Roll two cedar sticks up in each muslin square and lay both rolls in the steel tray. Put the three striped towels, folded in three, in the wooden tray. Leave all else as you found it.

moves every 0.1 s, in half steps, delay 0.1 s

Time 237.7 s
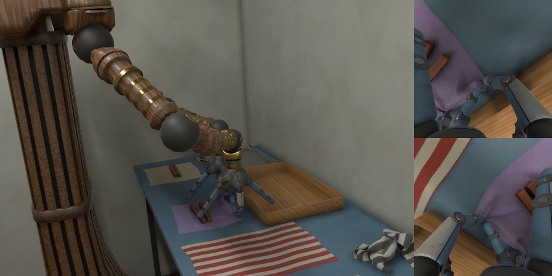C515 R511675619500600500476500597010t500485679i644500660m500515679r354500657e471570529 L501675662500600500476500597010t500515679i646500657m500485679r356500659e440595746

Lr498500498
R498500501 L498502501
R498504501 L498504501
R498506501 L498506501
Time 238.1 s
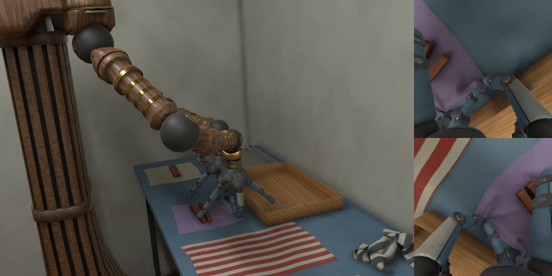C515 R511676619500600500476500597010t500485679i643500660m500515679r354500657e471571530 L501676662500600500476500597010t500515679i646500657m500485679r356500659e440595746

R498506501 L498508501
R498508501 L498508501
R498508501 L498506501
hold
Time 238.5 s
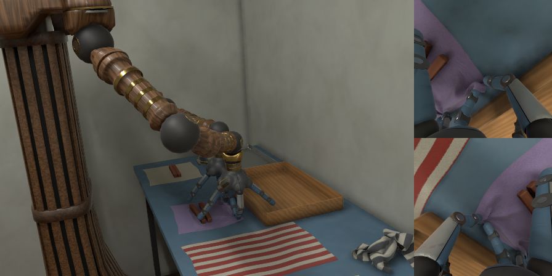C515 R512678620500600500476500597009t500485679i643500660m500514679r354500657e471571530 L501677662500600500476500597010t500515679i646500657m500485679r356500659e439596746

L498500500
hold
Rm500501500
Rt500499500m500502500 Lt500501500m500498500
R498500500t500492500m500508500 L497498503t500507500m500493500
R499500498t500485500m500516500 L496498507t500512500m500487500
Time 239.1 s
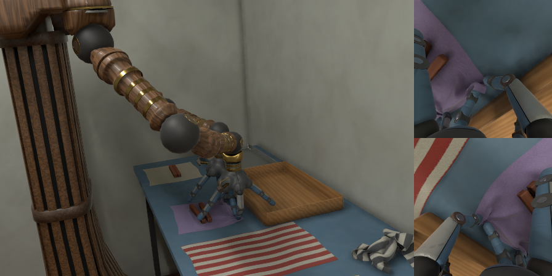C515 R512678619500600500476500597017t500482678i643500660m500518678r354500657e471571530 L501678662500600500476500597018t500519679i646500657m500482678r356500659e439596746

R499500496t500480500m500521500 L496500507t500514500m500486500
R500498494t500483500m500514500 L496500507
R500498494t500488500m500505501 L496498507
R499500496t500498500i502500498m500498500 L496498507
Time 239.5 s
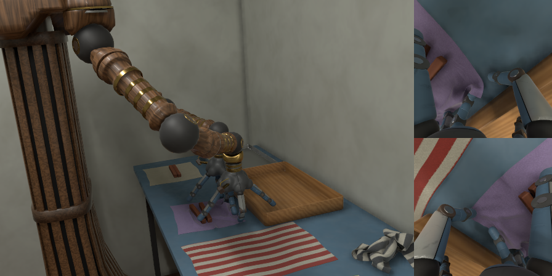C515 R512678618500600500476500597052t500463678i643500660m500534678r354500657e471571529 L500678663500600500476500597041t500531679i646500657m500470678r356500659e438596747

R499498496t500509499i500501500m500491498r504500503 L496500507
R500498494t500514497i496500503m500487495r507500506 L496500507
R499500496t500512497i493500506m500488495r508500506 L496498507
R499498496t500507498i492500506m500492496r508500506 L496498507
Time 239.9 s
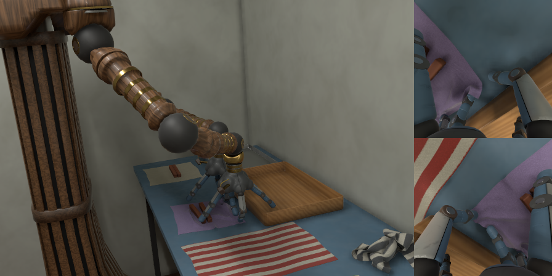C515 R512678617500600500476500597027t500475675i637500665m500522674r360500663e470571528 L500678665500600500476500597041t500531678i646500657m500470678r356500659e438596748

R499498496t500494504i499500501m500509505r501500500 L496498507
R499498496t500492504i511500491r491500493 L496498507
R499498498i512500490r491500493
Ri506500494r494500495
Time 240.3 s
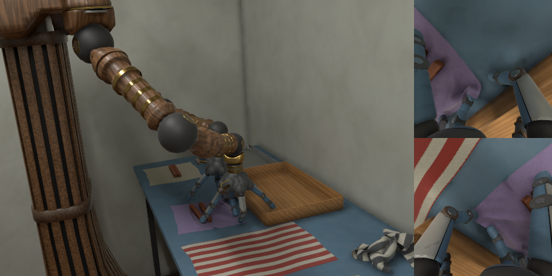C515 R512678616500600500476500597038t500471678i643500661m500529678r356500659e470570528 L500678666500600500476500597041t500531679i646500657m500470678r356500659e437596749

Rt500498501i503500497m500503501
Rt500498501i505500496
Ri505500496
R498490500t500497501 L498490501
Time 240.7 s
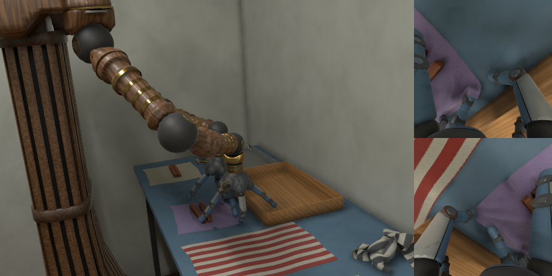C515 R512678616500600500476500597040t500470678i645500658m500529679r354500658e470570528 L500678666500600500476500597041t500531679i646500657m500470678r356500659e437596749

R498476500m500503500 L498476501
R498460501t500499500i501500499m500501500 L495458503
R496446501t500501500 L495446505
R491442502500502500500m500499500 L491444512
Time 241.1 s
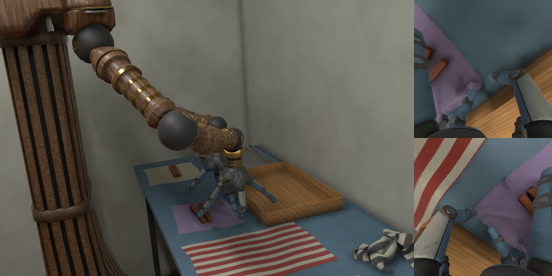C515 R512670615501600500476500597044t500468679i645500659m500532679r354500658e470567525 L499669666500600500476500597042t500531679i646500657m500470678r356500659e438595751

R489448501500506502500 L486450521
R489462503500512502500t500501500 L481462534e492490533
R491474504500516500500 L474474547e482492541
R489482503500518500500 L472480553
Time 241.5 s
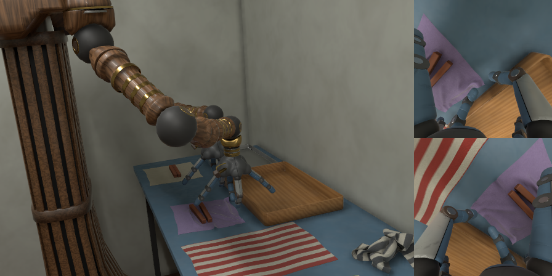C515 R510661616500600500484500599042t500469679i645500659m500531679r354500658e469565523 L496661673500600500476500597042t500531679i646500657m500470678r356500659e434594758

R489484501500518500500 L470482554
R489484501498518500500 L470484554
R489484501498520500500 L472486555
R487484503500518500500 L472486555
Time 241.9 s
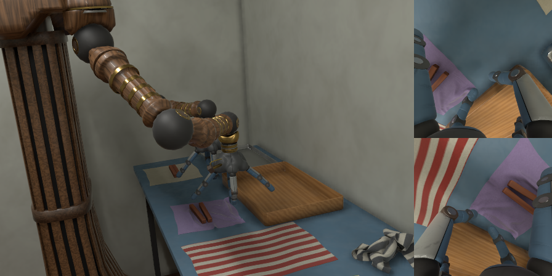C515 R508657616501600500499500600042t500469679i645500659m500531679r354500658e467567522 L489657685501600500476501597042t500531679i646500657m500470678r356500659e426593768

R487484503500518500500 L470484556
R489484503500518500500 L470484556
R487484503500518502500 L472486555
R489486501500516500500 L476488546
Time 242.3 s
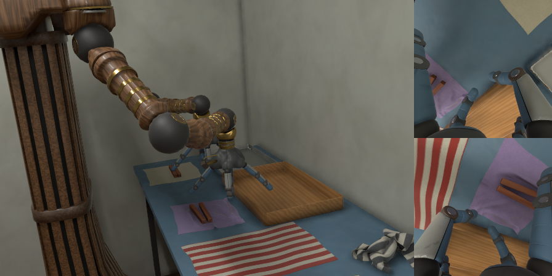C515 R506654616500600500515500599042t500469679i645500659m500531679r354500658e464569522 L483653699501600500476501597042t500531679i646500657m500470678r356500659e416591778

R492490500500512500500 L481490534
L489494520
R498498501
hold
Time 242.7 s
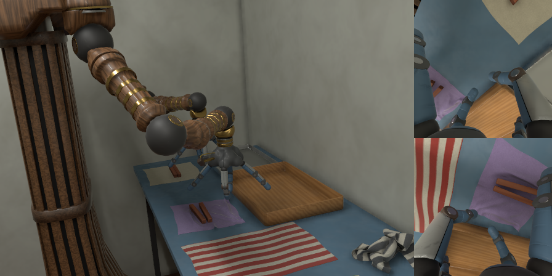C515 R505653616500600500519500598042t500469679i645500659m500531679r354500658e463570522 L481652702500600500476500597042t500531679i646500657m500470678r356500659e413590781

L498498500
hold
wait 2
R496498501
hold
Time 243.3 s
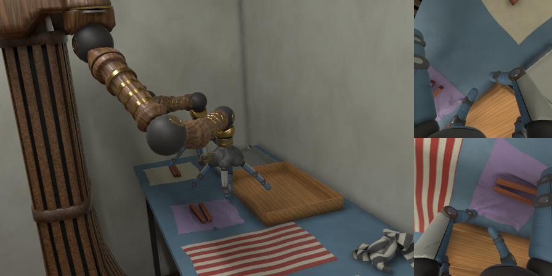C515 R505653616500600500519500598042t500469679i645500659m500531679r354500658e463570522 L481652702500600500476500597042t500531679i646500657m500470678r356500659e413590781

R498498501
hold
hold
R493500504500508500500t500496500m500504500
R485500509500516500500t500491500m500509500
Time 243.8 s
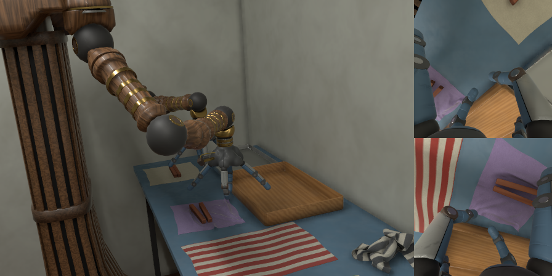C515 R504653617500600500523500597046t500467679i645500659m500533679r354500658e463571522 L481652702500600500476500597042t500531679i646500657m500470678r356500659e413590781

R476502513498524500500t500486500m500514500
R471504516498530500500t500484500m500517500
R471506518500532500500t500488500m500513500
R469506517500532500500
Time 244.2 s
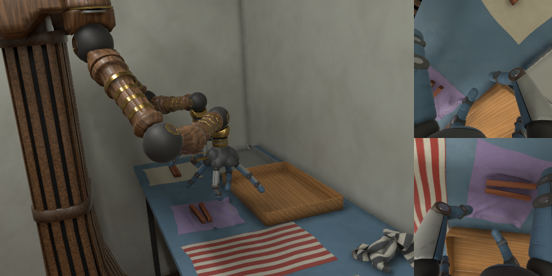C515 R499654620500600500542500591079t500450679i645500659m500549679r354500658e458577524 L481652702500600500476500597042t500531679i646500657m500470678r356500659e413590781

R469506517500532500500
R469506517500532500500
R471506518500532500500
R471506518500532500500
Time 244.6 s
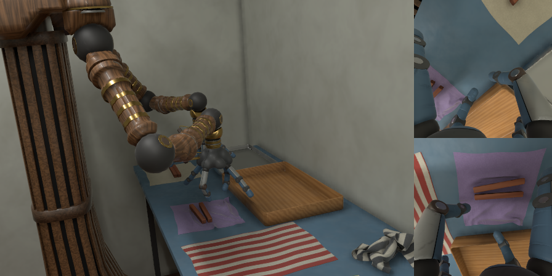C515 R493656624500600500564500577084t500448679i645500659m500552679r354500658e452585528 L481652702500600500476500597042t500531679i646500657m500470678r356500659e413590781

R471506518500532500500
R471506518498532500500
R471508516498532500500
R469510515500532500500
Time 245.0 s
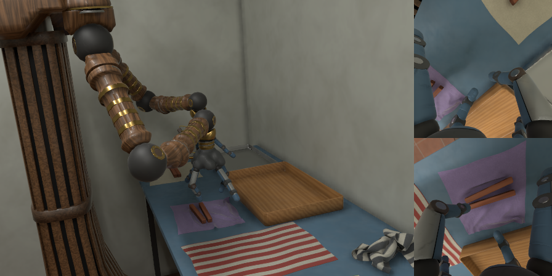C515 R487657627500600500581500558084t500448679i645500659m500552679r354500658e445593532 L481652702500600500476500597042t500531679i646500657m500470678r356500659e413590781

R467516519500532500500
R465524518500530500500
R462530519500528500500
R463534518500528500500
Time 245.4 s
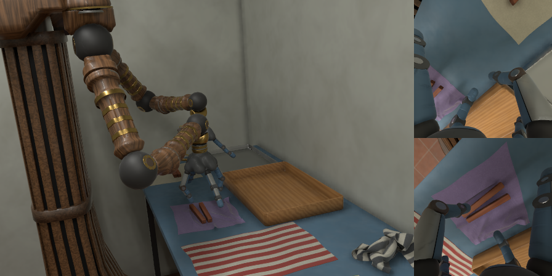C515 R479663631500600500593500537084t500448679i645500659m500552679r354500657e437599536 L481652702500600500476500597042t500531679i646500657m500470678r356500659e413590781

R468540513500522500500
R477544509500516500500
R489538503
R494528500500502500500
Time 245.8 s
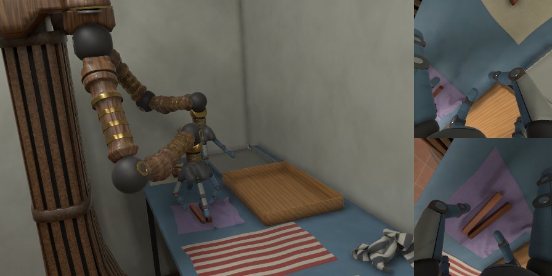C515 R474672633500600500597500524084t500448679i645500659m500552679r354500657e432602538 L481652702500600500476500597042t500531679i646500657m500470678r356500659e413590781

R498514500
hold
R498500501
hold
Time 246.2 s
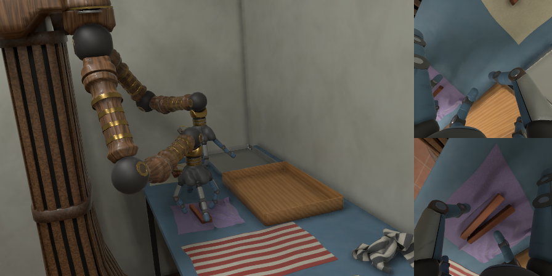C515 R474674634500600500597500524084t500448679i645500659m500552679r354500657e432602539 L481652702500600500476500597042t500531679i646500657m500470678r356500659e413590781

R498498500
hold
hold
R500498498
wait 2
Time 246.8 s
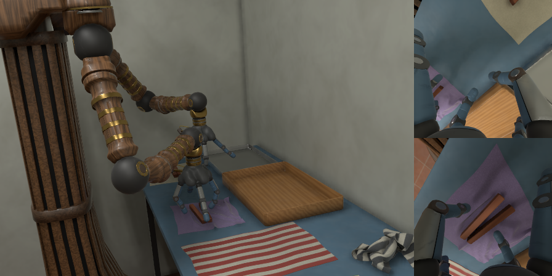C515 R475674633500600500597500524084t500448679i645500659m500552679r354500657e432602538 L481652702500600500476500597042t500531679i646500657m500470678r356500659e413590781

hold
R498504500
R498510500
R498512500
R498510501
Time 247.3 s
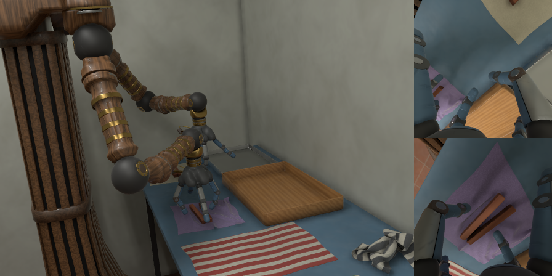C515 R475675633500600500597500524084t500448679i645500659m500552679r354500657e432602538 L481652702500600500476500597042t500531679i646500657m500470678r356500659e413590781

R498510501
R498508500
R498504500
hold
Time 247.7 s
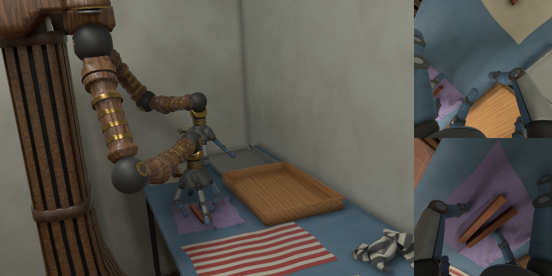C515 R475678633500600500597500524084t500448679i645500659m500552679r354500657e432602539 L481652702500600500476500597042t500531679i646500657m500470678r356500659e413590781

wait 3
R498502501
hold
Rt500500499
hold
hold
R494502499t500496501m500504501
R492502498t500491501m501511501
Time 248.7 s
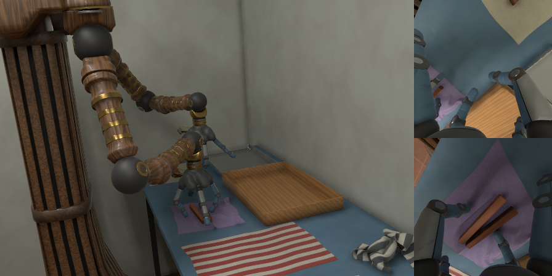C515 R475678633500600500597500524084t500448678i645500659m500552678r354500657e432602538 L481652702500600500476500597042t500531679i646500657m500470678r356500659e413590781

R492500498t500488501m501514501
R492502498t500489500m501514500
R492502498m500512500
R492502498t500496500
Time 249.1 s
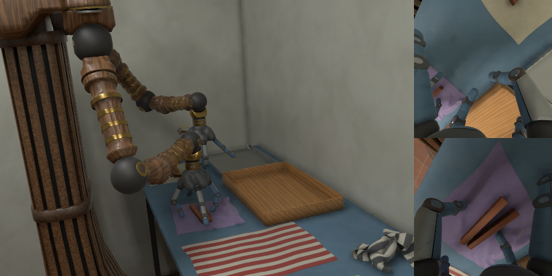C515 R473678633500600500597500524108t500436679i645500659m500564678r354500657e432602538 L481652702500600500476500597042t500531679i646500657m500470678r356500659e413590781

R494502499
R494500499t500502500i501500499m500497500r501500501
Rt500507499i498500502m500489499r505500504
Rt500511498i494500505m500482498r508500506
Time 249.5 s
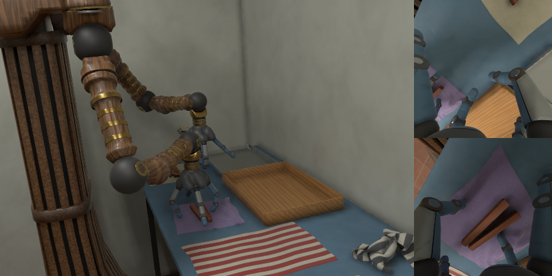C515 R472678633500600500597500524109t500437679i644500659m500565678r355500658e431602537 L481652702500600500476500597042t500531679i646500657m500470678r356500659e413590781

R499500498t500510499i491500507m500484498r508500506
Ri491500507m500491499r508500506
Rt500504500i494500504m500497500r508500505
Rt500502501i499500500m500500501r508500505
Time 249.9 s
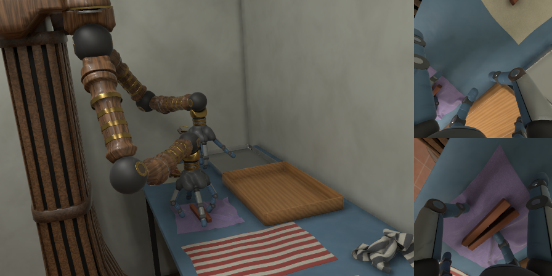C515 R472678633500600500597500524081t500448677i632500669m500549677r365500665e431601537 L481652702500600500476500597042t500531679i646500657m500470678r356500659e413590781

Ri504500497
Rt500491501i516500488m500511502r486500490
Rt500486501m500513502
R498496500t500485501i511500491m500512501
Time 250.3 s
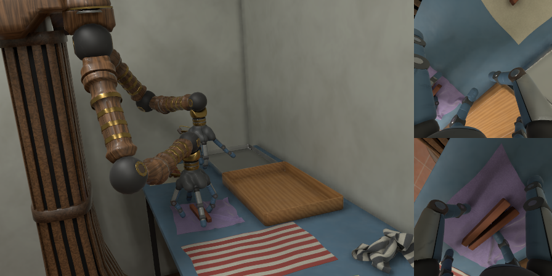C515 R472678633500600500597500524089t500445678i636500666m500553678r362500664e431601537 L481652702500600500476500597042t500531679i646500657m500470678r356500659e413590781

R500492500t500494500i505500496m500510500r495500496e497504505
R500492500t500501500i504500496m500505500
Rm500501500
Rm500499500
